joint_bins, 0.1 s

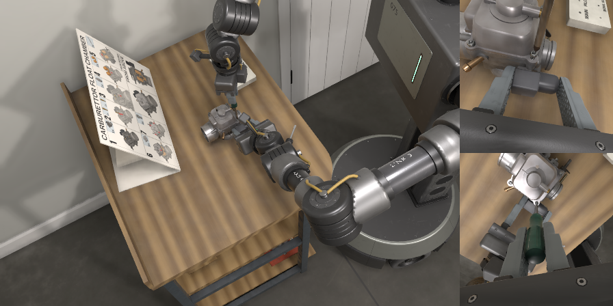R joints 124 8 -125 96 -57 30 22, 537 -100 982, 0 0 -100, -44 -90 0, 18. L joints 85 17 -118 100 -6 -10 -94, 523 -86 834, 20 -79 -58, -97 -24 0, 50. Torso joints 671. Base. Camera 623 654 1989, -3 -50 -86, -96 26 -12

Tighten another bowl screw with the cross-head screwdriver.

130 126 124 128 133 130 86 19 128 128 128 128 128 128 128 95 128 128 128 128
